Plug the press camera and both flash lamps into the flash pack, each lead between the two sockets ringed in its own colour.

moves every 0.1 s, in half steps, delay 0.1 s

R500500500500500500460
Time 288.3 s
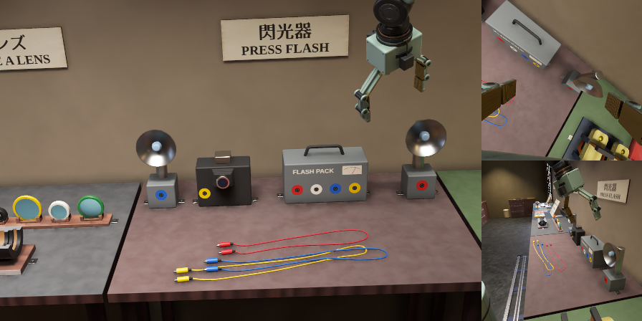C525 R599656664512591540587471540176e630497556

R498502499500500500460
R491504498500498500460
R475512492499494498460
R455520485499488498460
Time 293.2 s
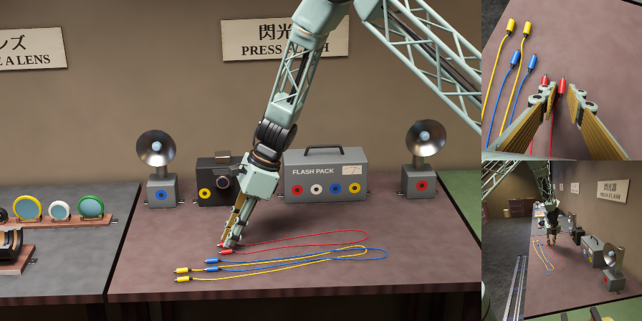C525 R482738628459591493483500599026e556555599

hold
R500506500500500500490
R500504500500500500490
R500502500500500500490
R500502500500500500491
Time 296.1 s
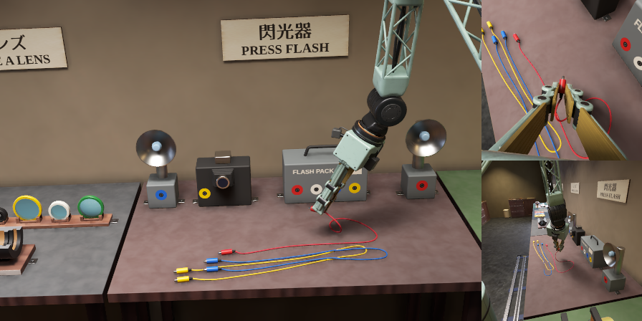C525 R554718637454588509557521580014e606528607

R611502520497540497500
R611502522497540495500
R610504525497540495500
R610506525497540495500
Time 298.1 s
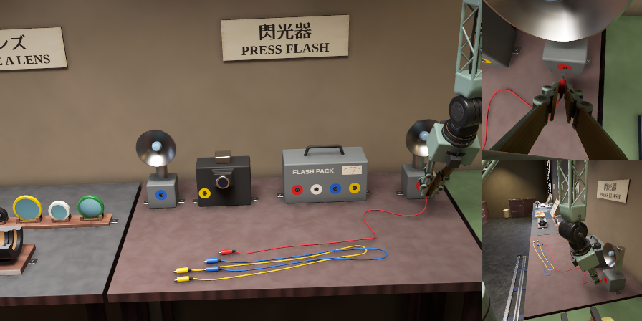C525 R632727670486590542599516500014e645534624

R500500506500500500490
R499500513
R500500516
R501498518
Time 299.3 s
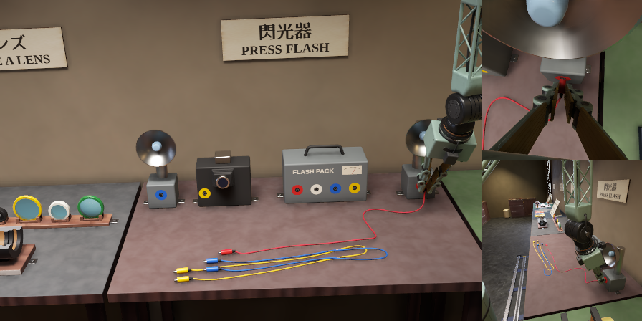C525 R632727677486590542599515499014e645535625

R501498512504500501500
hold
hold
hold
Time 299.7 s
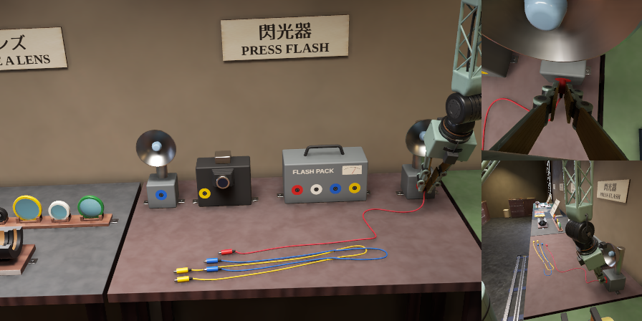C525 R632727678486590541599516499014e646534625

R500500508
R499498504500500500500
R501498502
R499500498
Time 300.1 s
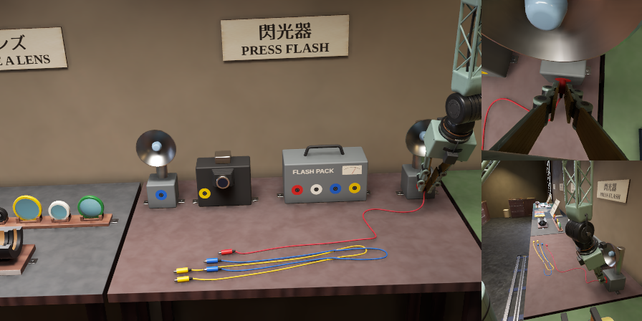C525 R632727678486590541599516499014e645534625

R501500498
R499500498500500500510
R499498498496500499509
hold
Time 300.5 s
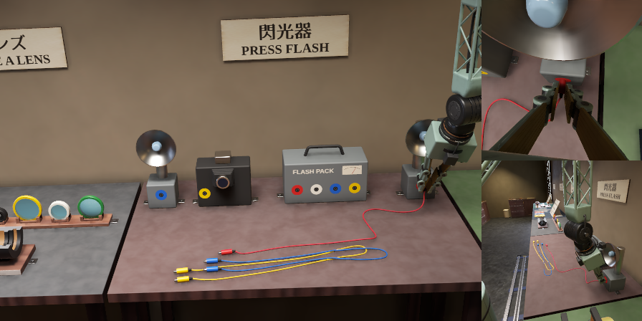C525 R632727678486589543599516499014e645535625

hold
hold
hold
hold
R501496496
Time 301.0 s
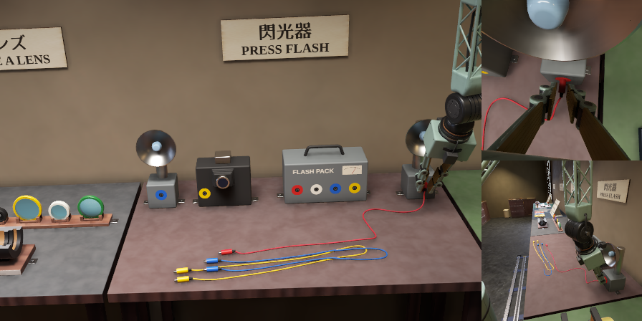C525 R632727677486590542599515499023e645534625

R500490485
R495478466500498500500
R480470449500496500503
R451468439500488500500
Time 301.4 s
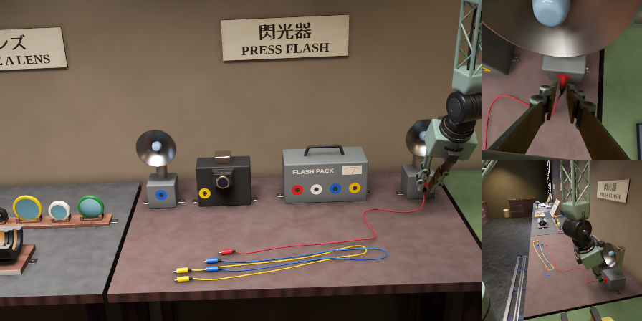C525 R631724672486590542599515500023e644530620

R420474441502478499500
R405482447501468498500
R403486455501462498500
R404490457502458499500
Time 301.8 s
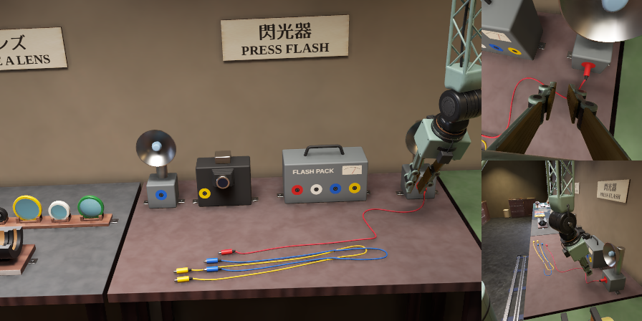C525 R613718659480589541597512521026e632525612

R402494460501458502500
R401494462501458502500
R400494465502458501500
R400496467502458501500
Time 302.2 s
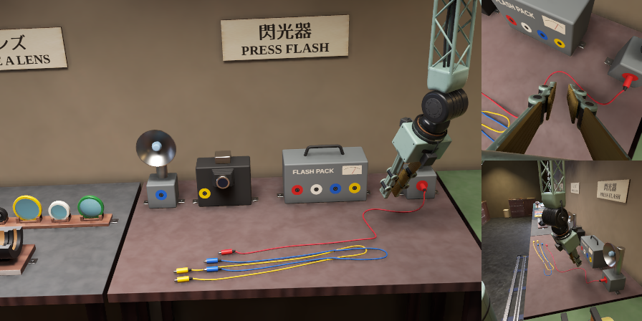C525 R592717651470589535587510548026e621524608

R400498467501458502500
R402498468500458500500
R401500469502458499500
R399500469502460501500
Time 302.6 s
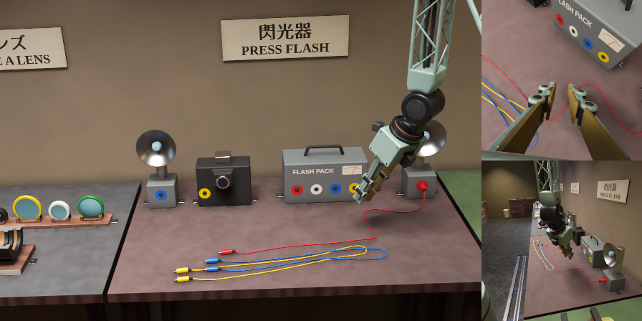C525 R574716644464589528572507569026e610524603

R401502469501460502500
R401500469501458502500
R399502471502458501500
R399504471502458501500
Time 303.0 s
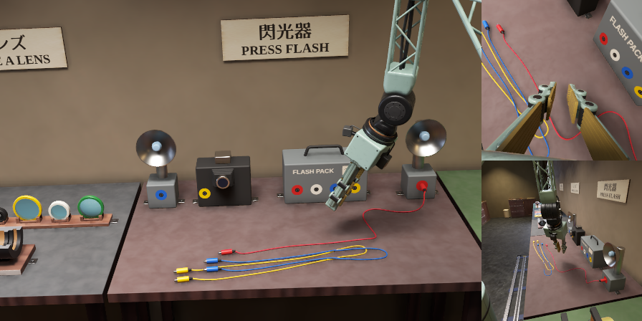C525 R550716636458589517546505589026e600526599

R399504471502458501500
R399504471502460501500
R399506471502460501500
R400506473502460499500
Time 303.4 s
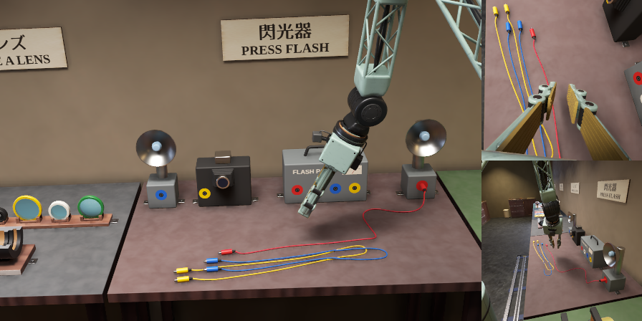C525 R532717630457590508522502597026e588529596

R400508473500460500500
R397510472502460501500
R398512475502464501500
R405512478501474502500
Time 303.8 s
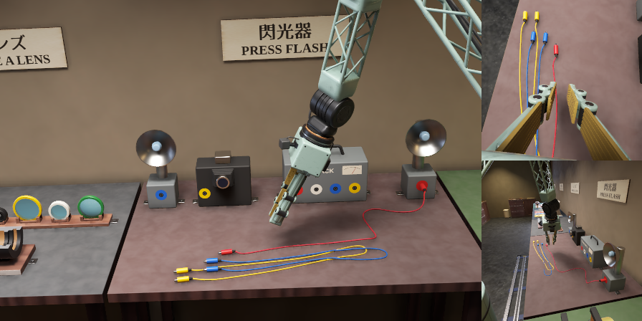C525 R510719624458591497493500600026e576534593

R419514482501484502500
R447514489
R472510495
R490504503
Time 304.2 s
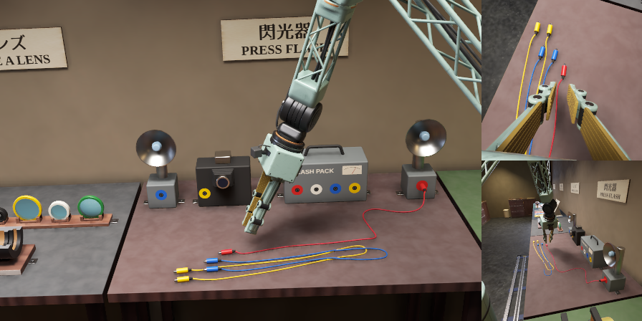C525 R496722620459591493483500599026e568539592

hold
hold
hold
R492504500
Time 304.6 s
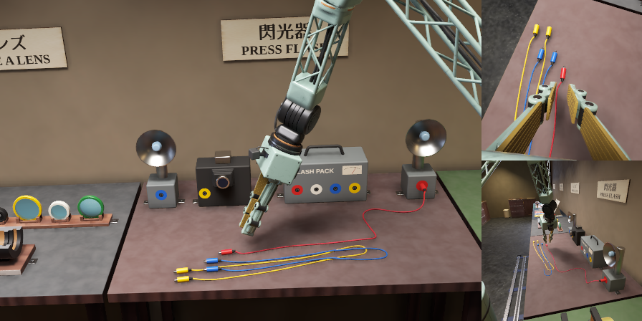C525 R495722620458590493483500599026e568539592

R483512498
R464530495
R448544493
R451550494
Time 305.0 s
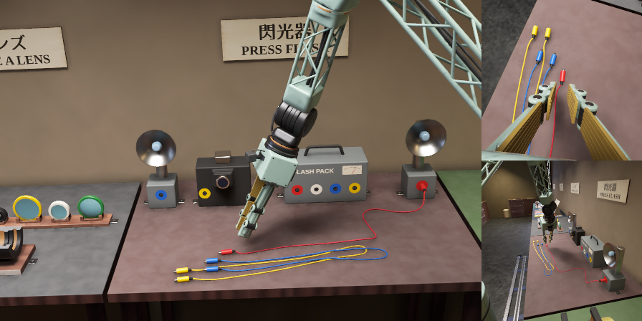C525 R490727619458590493483500599026e562545593

R466548497
R481538497
R487528499
R496514501
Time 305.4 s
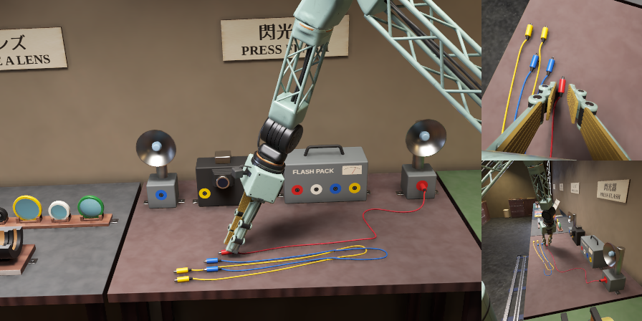C525 R483736618458591493483500599026e555552594

R498508501
hold
hold
hold
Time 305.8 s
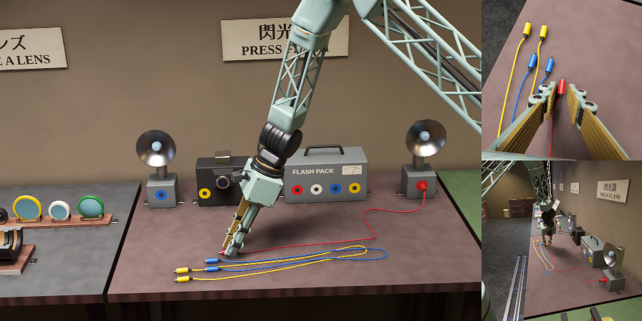C525 R483738618458590493483500599026e555553595

R498502501500500500490
R498502501500500500483
hold
R500500500
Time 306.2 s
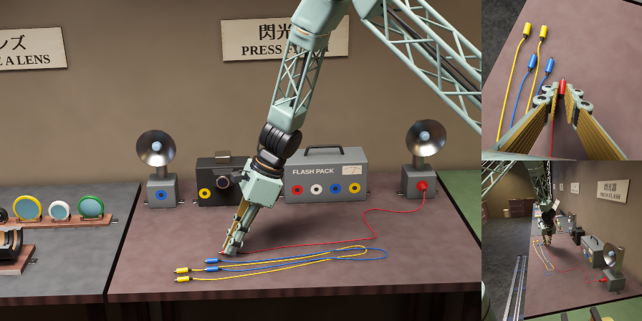C525 R483738618458590493483500599014e554553595

hold
hold
R500492500
R502482501
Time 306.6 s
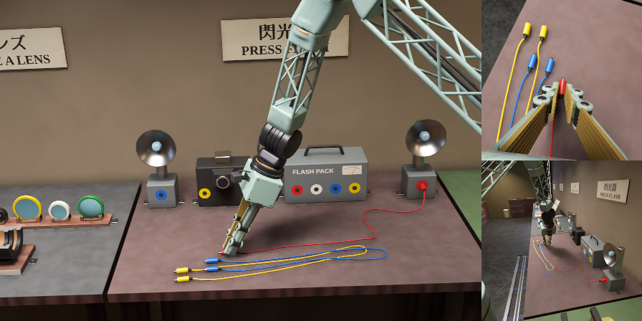C525 R483737618458590493483500599014e555553595

R510460506500506500500
R517442510500516500500
R529442515499526496500
R539458521498534492500
